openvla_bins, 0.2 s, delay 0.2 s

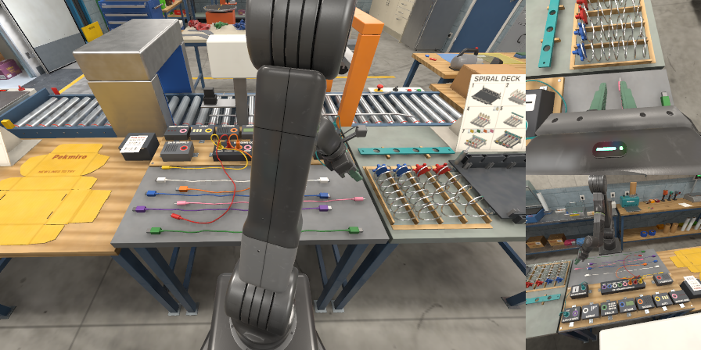R 289 -4 698, 69 50 53, 3 71 -71, 24. Base. Head 0 45. Camera 1452, 0 -71 -71

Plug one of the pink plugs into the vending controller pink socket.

131 142 138 128 131 126 55 128 128 128 128 128
